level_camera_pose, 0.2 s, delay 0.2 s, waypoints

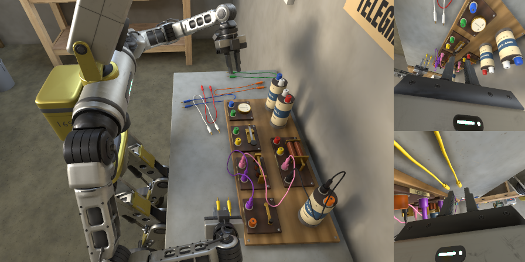R 64 800 345, -2 64 77, -100 0 -3, 24. L 140 590 839, 19 87 -46, 93 -1 37, 24. Base. Camera 845, -1 75 66, 100 2 0
R516700336498564577400500497024 L535647460519587454593499537024 B500500500

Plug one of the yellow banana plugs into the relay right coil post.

R516706344499564577400500498024
